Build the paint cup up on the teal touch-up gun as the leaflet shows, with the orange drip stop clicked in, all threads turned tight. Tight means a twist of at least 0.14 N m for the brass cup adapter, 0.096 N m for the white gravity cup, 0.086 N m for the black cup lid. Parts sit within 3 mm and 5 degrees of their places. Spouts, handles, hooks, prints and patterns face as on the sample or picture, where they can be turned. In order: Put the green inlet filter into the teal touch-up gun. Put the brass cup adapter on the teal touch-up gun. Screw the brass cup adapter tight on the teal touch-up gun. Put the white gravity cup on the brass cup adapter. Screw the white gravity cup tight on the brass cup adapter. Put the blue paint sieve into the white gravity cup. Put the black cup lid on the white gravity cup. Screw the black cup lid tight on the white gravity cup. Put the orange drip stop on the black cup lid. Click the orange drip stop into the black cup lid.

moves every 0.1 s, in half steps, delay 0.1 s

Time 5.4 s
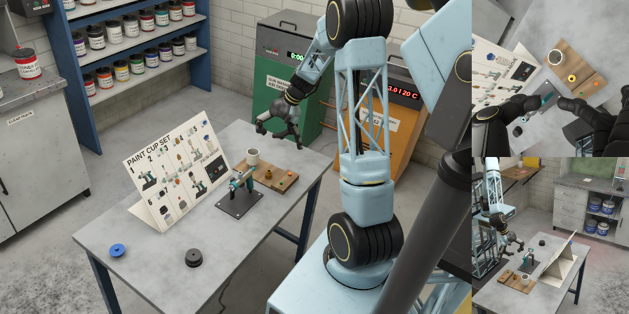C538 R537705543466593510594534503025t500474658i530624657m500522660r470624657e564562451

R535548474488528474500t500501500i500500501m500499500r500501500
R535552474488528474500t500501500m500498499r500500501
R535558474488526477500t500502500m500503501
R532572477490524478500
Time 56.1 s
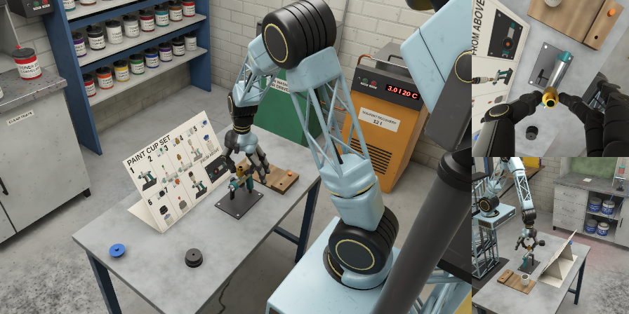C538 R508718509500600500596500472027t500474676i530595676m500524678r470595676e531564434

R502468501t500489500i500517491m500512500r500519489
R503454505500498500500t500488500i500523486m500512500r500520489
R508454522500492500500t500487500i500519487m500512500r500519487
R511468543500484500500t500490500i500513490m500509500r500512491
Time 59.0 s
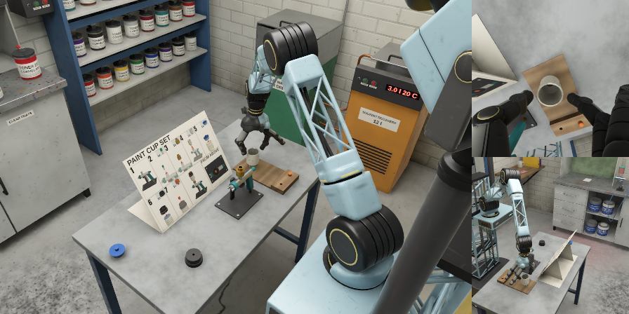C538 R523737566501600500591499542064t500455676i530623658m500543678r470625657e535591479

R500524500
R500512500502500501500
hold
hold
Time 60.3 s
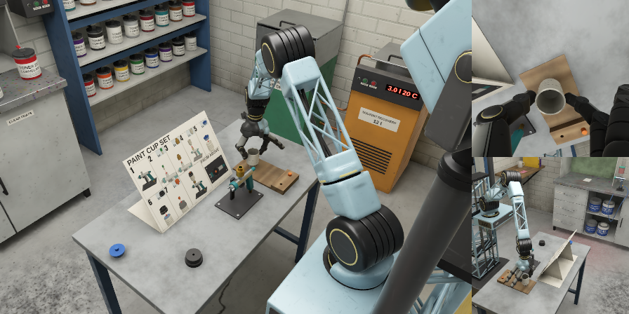C538 R523742566501600501591499542050t500462676i530622659m500536679r470625657e534593481

Rt500508498i500499501m500486496r500496504
Rt500513496i500495504m500478493r500493506
R500498500t500514496i500492506m500477493r500493506
R500492500t500515496i500491507m500477493r500492506
R500480500i500492506m500477494r500492506
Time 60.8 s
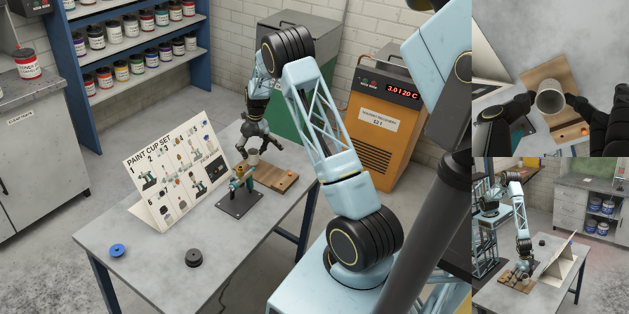C538 R523742565501600501591499542047t500463676i530617663m500534678r470619662e534593481

R500464500i500492505r500492506
R498446496500498500500i500494504r500492505
R498428487500494500500i500495503r500492505
R493418471500488500500i500494504r500492505
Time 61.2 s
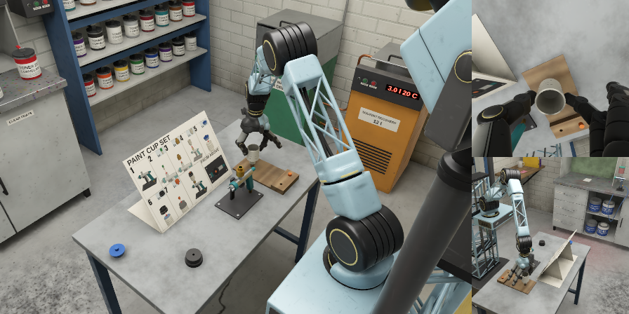C538 R523735565500600501590499543047t500463676i530607670m500534678r470610668e535590478

R487416453498480499500i500495503r500492505
R482422435498472499500r500492504
R478428421498466499500
R477432413498464499500
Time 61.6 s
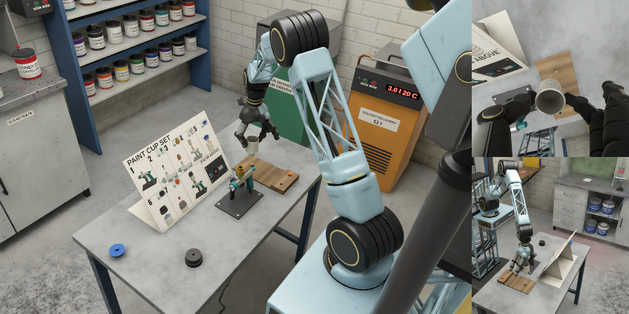C538 R521719556501600501584499554047t500463676i530602673m500534678r470601674e538578466

R475436411497462500500i500499500r500496501
R475438411497462500500
R475436411497462500500
R474434410498462499500i500497501
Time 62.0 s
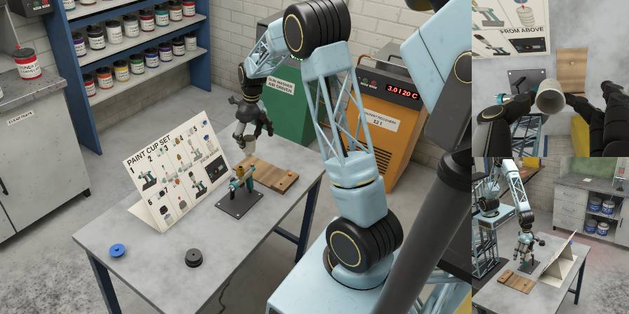C538 R516705538500600501566499575047t500463676i530601674m500534678r470595676e544566449

R475436411498462499500
R477446415498464499500i500496502
R478462421497466500500i500496502
R480488436497472500500
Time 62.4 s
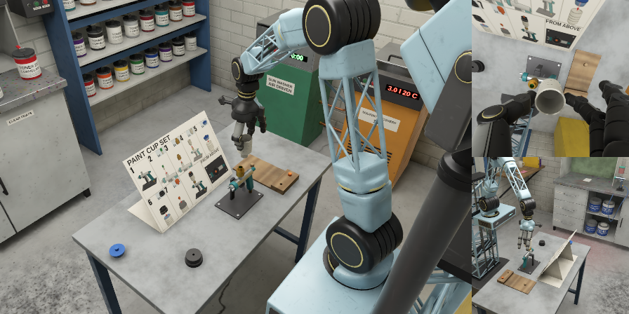C538 R511692520500600501544499590047t500463676i530598675m500534678r470594676e552557433

R486512454497480500500
R494524474498490499500
R498522490
R500516497
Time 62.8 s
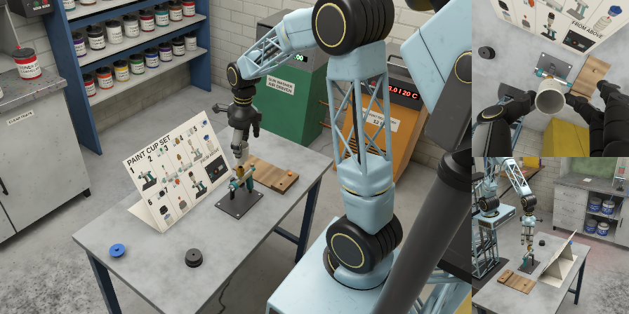C538 R508693510500600501530499595047t500463676i530595676m500534678r470594676e554555428

R499508502499500502500
hold
R500498500
hold
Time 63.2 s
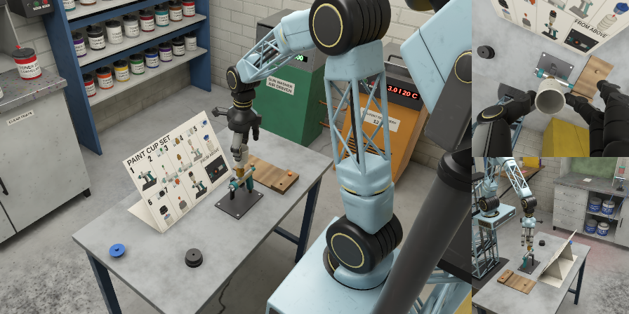C538 R508695509500600500529500596047t500463676i530595677m500534678r470594676e553555429

hold
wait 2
R502504501
R502508501
R502510501502500501500
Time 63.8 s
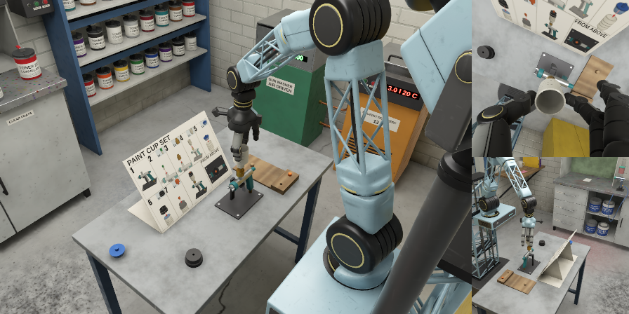C538 R508695509500600500529500596047t500463676i530595677m500534678r470594676e553555429

R500510500
R500512500
R500514500500502500500
R500510500500510500500
